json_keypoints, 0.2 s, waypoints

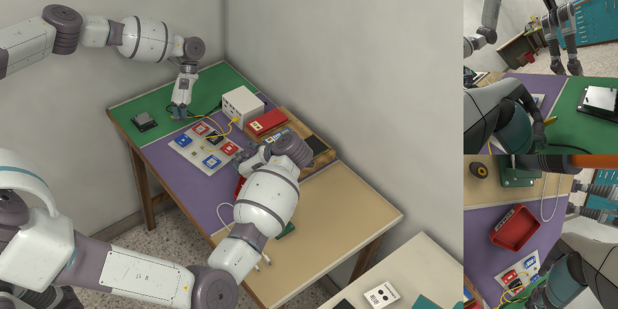R 718 -6 138, 29 90 -33, -79 3 -61, 13, tips 22 35 153, 23 82 155, 9 55 93. L 684 336 35, -7 1 -100, 62 78 -4, 0, tips 25 -48 134, 28 -65 136, 9 -54 81. Base. Camera 87 -815 1234, 40 55 -74, 82 -58 1
{"right": {"points": [682.6, -114.0, 177.7, 730.5, -6.9, 147.7, 704.7, -6.0, 127.6], "thumb": [21.6, 35.1, 153.0], "index": [22.9, 81.8, 154.9], "middle": [8.8, 54.6, 93.2]}, "left": {"points": [693.3, 335.0, 154.5, 690.6, 344.1, 34.5, 678.2, 328.4, 35.2], "thumb": [24.7, -47.7, 133.5], "index": [27.8, -64.7, 135.6], "middle": [8.9, -54.2, 80.8]}, "base": [0.0, 0.0, 0.000]}

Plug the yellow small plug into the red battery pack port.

{"right": {"points": [683.1, -114.1, 177.3, 731.0, -7.0, 147.3, 705.1, -6.1, 127.2], "thumb": [21.6, 35.0, 153.0], "index": [23.0, 82.1, 155.2], "middle": [8.8, 54.7, 93.3]}, "left": {"points": [686.7, 327.5, 178.1, 686.3, 322.1, 57.8, 672.1, 308.3, 60.1], "thumb": [25.7, -60.8, 126.5], "index": [29.8, -53.7, 128.6], "middle": [8.9, -55.2, 78.8]}, "base": [0.2, 0.0, 0.000]}
